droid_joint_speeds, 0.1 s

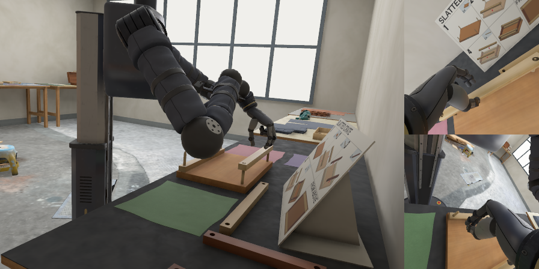R joints 33 33 -52 132 78 -89 -39, 263 -41 963, -1 0 -100, -48 87 0, 0, tips 15 41 123, 23 50 125, 6 50 125, -10 41 61, -22 40 55. L joints 56 33 -76 114 35 -70 49, 486 28 933, 0 0 -100, -87 50 0, 35, tips 15 -22 124, 24 -72 125, 7 -72 126, -10 -40 66, -21 -39 59. Torso joints 761. Base. Camera 185 -1035 1160, 8 98 -19, 100 -6 8

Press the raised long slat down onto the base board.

[-0.17, 0.18, 0.16, 0.10, -0.27, 0.22, 0.43, 1.00, 0.000, 0.000, 0.000, 0.000, 0.000, 0.000, 0.000, 0.000, 0.000, 0.000, 0.000, 0.000, 0.000, 0.000, 0.000, 0.01, 0.05, -0.02, 0.01, -0.02, 0.08, -0.11, 0.73, 0.000, 0.000, 0.000, 0.000, 0.000, 0.000, 0.000, 0.009, 0.000, 0.000, 0.000, 0.000, 0.000, 0.000, 0.000, 0.000, 0.000, 0.000, 0.00]
